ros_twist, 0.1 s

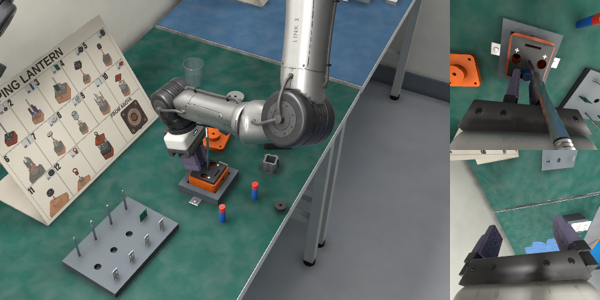R 576 -150 359, 0 0 -100, 0 100 0, 94. L 188 61 61, -1 26 -97, 100 5 1, 20. Base. Camera 1008 584 1046, -63 -34 -70, -47 88 -1

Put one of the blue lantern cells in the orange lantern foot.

right_twist: {linear: {x: 0.000, y: 0.000, z: 0.000}, angular: {x: 0.00, y: 0.00, z: 0.00}}
right_gripper: {position: 0.094}
left_twist: {linear: {x: 0.000, y: 0.000, z: 0.100}, angular: {x: 0.00, y: 0.00, z: 0.00}}
left_gripper: {position: 0.020}
cmd_vel: {linear: {x: 0.000, y: 0.000}, angular: {z: 0.00}}
